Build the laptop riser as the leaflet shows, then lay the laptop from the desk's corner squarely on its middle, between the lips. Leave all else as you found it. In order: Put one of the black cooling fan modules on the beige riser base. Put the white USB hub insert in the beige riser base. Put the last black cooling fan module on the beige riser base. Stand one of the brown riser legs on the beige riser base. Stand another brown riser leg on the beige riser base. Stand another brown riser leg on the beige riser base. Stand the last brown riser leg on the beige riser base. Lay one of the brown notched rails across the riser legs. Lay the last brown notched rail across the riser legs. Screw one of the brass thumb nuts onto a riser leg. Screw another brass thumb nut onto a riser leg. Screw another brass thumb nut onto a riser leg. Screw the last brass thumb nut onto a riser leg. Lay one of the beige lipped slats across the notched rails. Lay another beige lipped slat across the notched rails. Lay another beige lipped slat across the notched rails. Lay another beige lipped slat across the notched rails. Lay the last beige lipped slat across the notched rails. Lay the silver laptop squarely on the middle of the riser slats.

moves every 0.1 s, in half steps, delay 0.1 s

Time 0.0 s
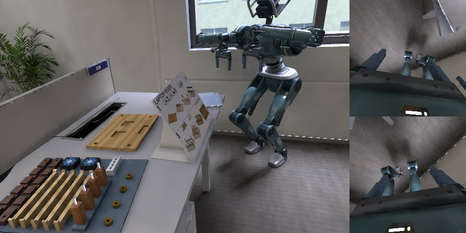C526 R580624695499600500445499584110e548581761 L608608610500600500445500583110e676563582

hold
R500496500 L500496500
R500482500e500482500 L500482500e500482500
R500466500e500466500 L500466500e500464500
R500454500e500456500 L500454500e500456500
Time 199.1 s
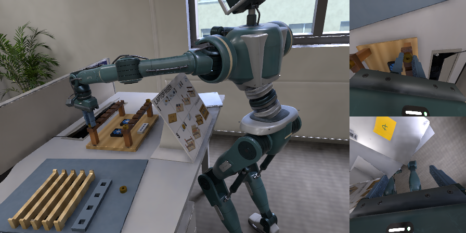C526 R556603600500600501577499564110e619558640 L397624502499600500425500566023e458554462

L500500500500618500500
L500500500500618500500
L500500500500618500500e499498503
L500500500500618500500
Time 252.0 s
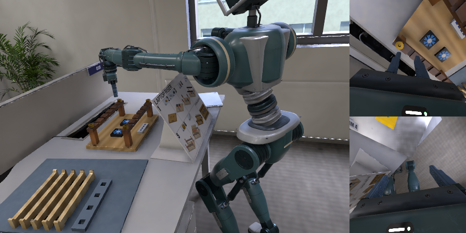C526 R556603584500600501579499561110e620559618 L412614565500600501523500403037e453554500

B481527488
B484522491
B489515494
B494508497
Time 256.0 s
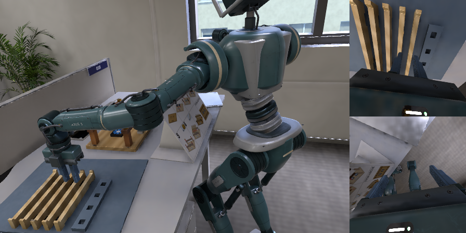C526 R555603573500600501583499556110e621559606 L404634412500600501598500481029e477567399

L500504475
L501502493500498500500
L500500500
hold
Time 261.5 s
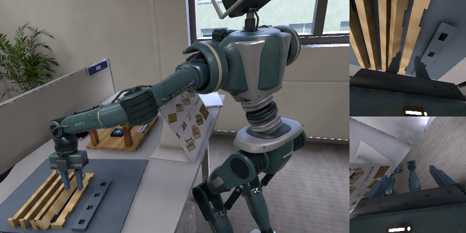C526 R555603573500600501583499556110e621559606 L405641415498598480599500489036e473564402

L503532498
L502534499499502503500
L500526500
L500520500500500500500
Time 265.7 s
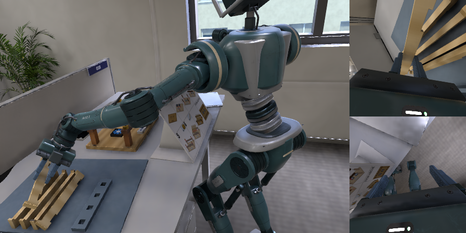C526 R555603573500600501583499556110e621559606 L377628416439569461568571520027e472566403

L474472498490496531500
L474470503490496531500
L473470508491498533500
L475468512491502533500e490510508
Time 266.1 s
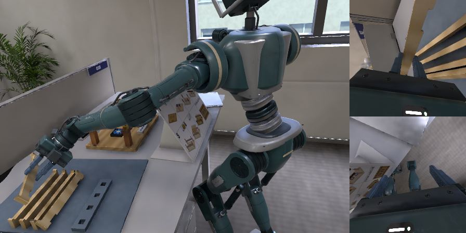C526 R555603573500600501583499556110e621559606 L372623416428553456552584517027e471566404

L477466515490506531500
L478464522490508531500
L480464530491510530500
L479462537492514527500
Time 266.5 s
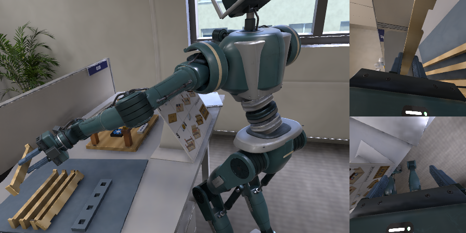C526 R555603573500600501583499556110e621559606 L366615420415528456528596508027e468567406

L480462543492518527500
L483466551495522524500
L483470555496524521500
L486476561498528517500
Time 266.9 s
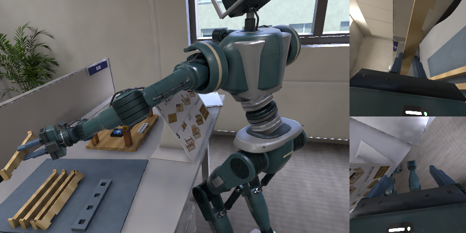C526 R555603573500600501583499556110e621559606 L362609429406512467512599502027e466566407

L489482566498530513500
L492488568499532510500e487484510
L495492569499532507500e489482509
L498496570500532504500
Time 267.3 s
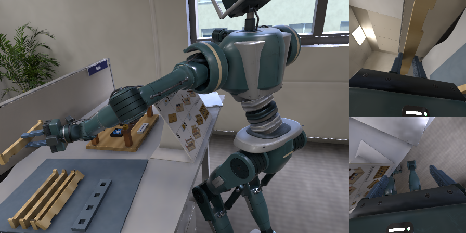C526 R555603573500600501583499556110e621559606 L360604445400501491501600499027e463564410

L502496570502532503500
L506500568501534502500
L510502568500534500500
L515504567499532498500
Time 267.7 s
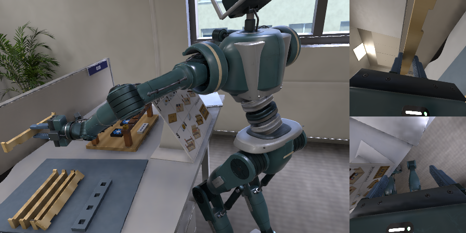C526 R555603573500600501583499556110e621559606 L361604460401499516499600500027e463563411

L516504566499532498500
L520504564499534498500
L524504564499534498500
L528504562499532498500
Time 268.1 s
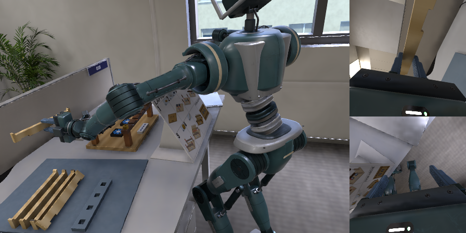C526 R555603573500600501583499556110e621559606 L365605474408501540500600500027e462563411

L531504560496532497500
L537504557496532497500
L539504554496532497500
L540506551496534497500
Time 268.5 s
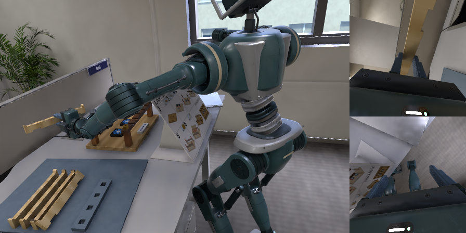C526 R555603573500600501583499556110e621560606 L373606487421503561502600497027e462563411

L542506550496534497500
L547506547494532497500
L550506545494532497500
L551508538495534498500
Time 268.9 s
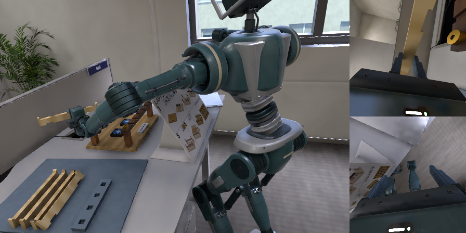C526 R555603573500600501583499556110e621560606 L382608498438508578504600492027e461561412

L554510536495534498500
L554512532495532498500
L557512528493532499500
L558514523493534499500
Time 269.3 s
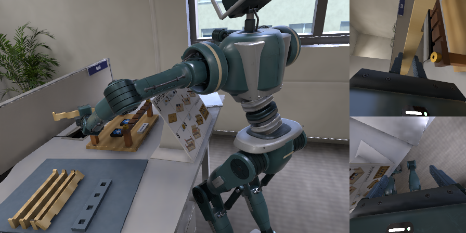C526 R555603573500600501583499556110e621560606 L392609504456512589503599488027e461560413

L558518518493534499500
L558522514493532499500
L559522511494532501500
L558524506494532501500
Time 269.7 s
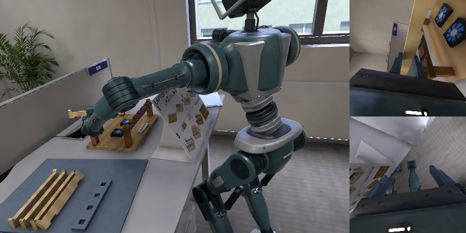C526 R555603573500600501583499556110e621560606 L407614509483518597499598482027e459559414

L554524502496530500500
L544520501496524500500
L531516499496516500500
L516508500497510499500
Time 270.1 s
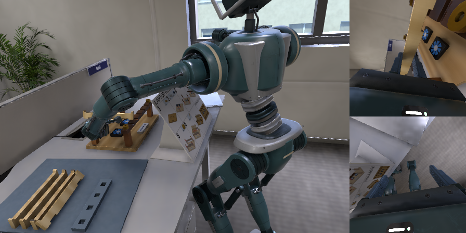C526 R555603573500600501583499556110e621560606 L418619509502521598494598479027e458559416

L504502500
hold
hold
hold
L502504499500496500500
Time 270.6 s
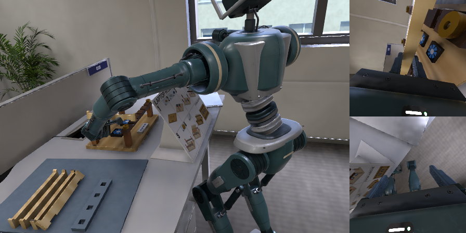C526 R555603573500600501583499556110e621560606 L419619509505522597494597478027e458559416

L503508496
L501510497
L500510500
L501510502
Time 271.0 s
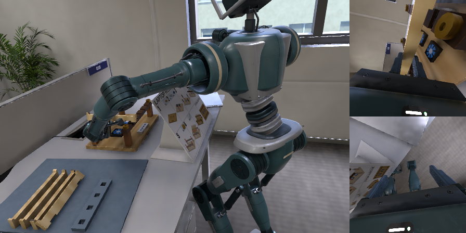C526 R555603573500600501583499556110e621560606 L419621508504522598495597478027e457559416

L500508500
L500508500
L500506500
L499504503
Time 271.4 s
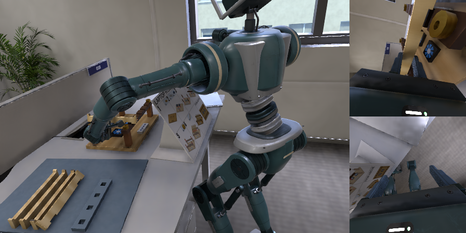C526 R555603573500600501583499556110e621560606 L419623508504522597495597478027e457560417

L500502504
L502502503505498497500
L500502500511498496500
L500502500514500497500
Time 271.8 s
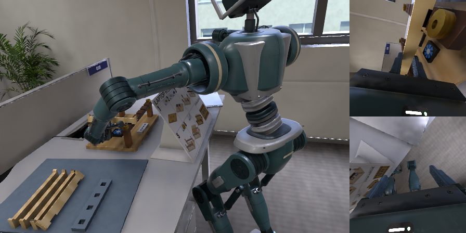C526 R555603573500600501583499556110e621560606 L419623509504519598496598481027e456561419

L500500500515500498500
L500502500514500497500
L499502498514500497500
L499502498512498498500
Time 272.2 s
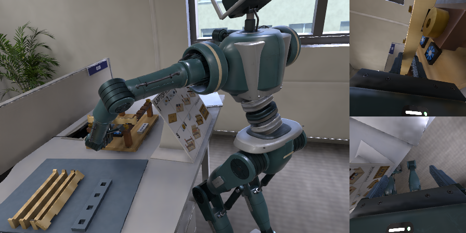C526 R555603573500600501583499556110e621560606 L419624508504508600499600492027e453563422

L499502498511498499500
L499502498508500498500
L499506498
L500506500
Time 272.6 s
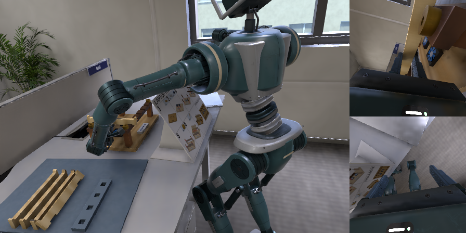C526 R555603573500600501583499556110e621560606 L419624508504501600500600499027e452565424

L500504500
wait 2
L500500500
L502498499
hold
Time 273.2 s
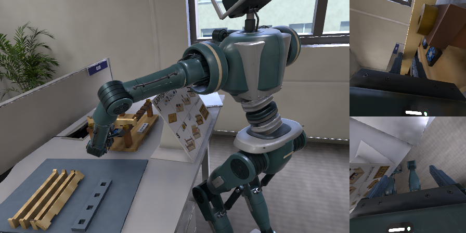C526 R555603573500600501583499556110e621560606 L419625508504501600501600499027e452565425

L503498498501500502500
L503498498
L503498498
hold
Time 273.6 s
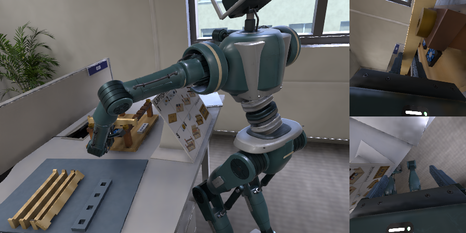C526 R555603573500600501583499556110e621560606 L420625508504501600500600499027e452564424

hold
L500500500
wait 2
L500502500
L500504500
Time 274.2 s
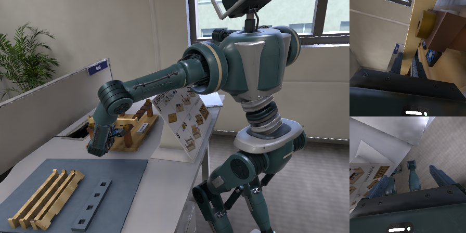C526 R555603573500600501583499556110e621559606 L420625508504501600500600499027e452564424

L500506500
L500510500
L500512500
L500514500
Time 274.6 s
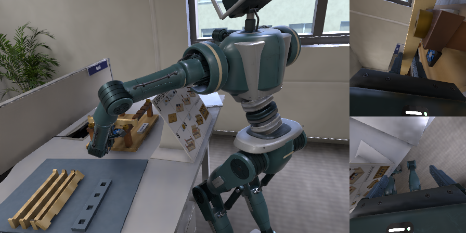C526 R555603573500600501583499556110e621559606 L420625508504500600498600500027e452565425

hold
hold
hold
L500506500
L500502500496500493500
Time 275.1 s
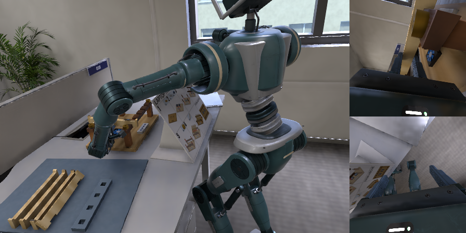C526 R555603573500600501583499556110e621560606 L420625508504499600498600501027e452565425

L501502502496500493500
hold
hold
L501506502
L501508502
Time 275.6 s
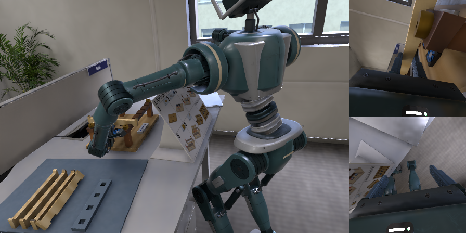C526 R555603573500600501583499556110e621560606 L420625508504500600500600500027e452565424

L501510502
L501512502
L500514500
hold
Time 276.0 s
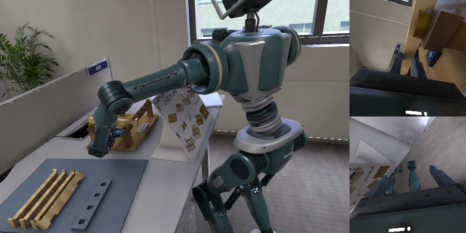C526 R555603573500600501583499556110e621559606 L420625508504499600498600501027e452565425

hold
hold
L501504502494500497500
L501496502492502498500
hold
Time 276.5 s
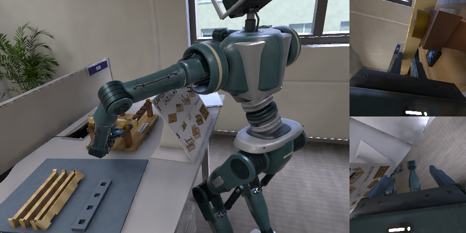C526 R555603573500600501583499556110e621560606 L420625508504500600498600500027e452565424

L500496500
hold
hold
hold
L500498500
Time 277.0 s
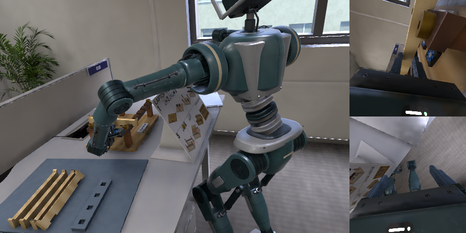C526 R555603573500600501583499556110e621559606 L420624508505503600499600497027e453564423

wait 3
L500502500
L500504500
L500506500501498497500
L500508500
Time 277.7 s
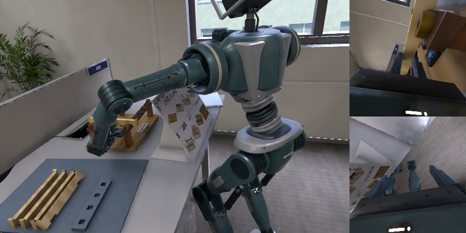C526 R555603573500600501583499556110e621559606 L420625508504502600500600498027e452564424

L500508500502500499500
L500508500
hold
hold
